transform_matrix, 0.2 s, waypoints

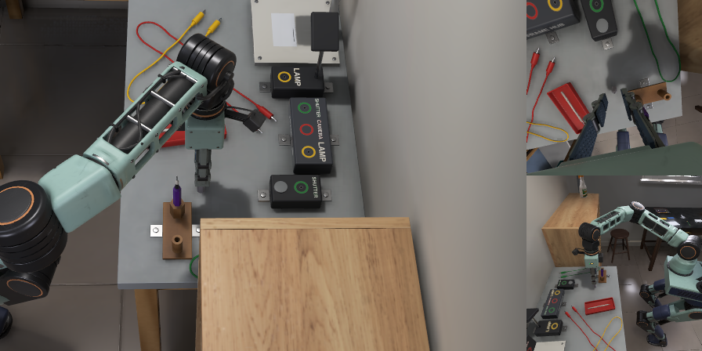R 503 222 78, 0 0 -100, 32 -95 0, 33. Camera 719 -549 1356, -7 52 -85, 96 27 8
matrix: 0.948 0.319 0.002 0.503 0.319 -0.948 -0.004 0.222 0.000 0.004 -1.000 0.078; gripper: 0.033

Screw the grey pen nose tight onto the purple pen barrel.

matrix: 0.934 0.357 -0.003 0.503 0.357 -0.934 0.007 0.222 0.000 -0.008 -1.000 0.074; gripper: 0.035
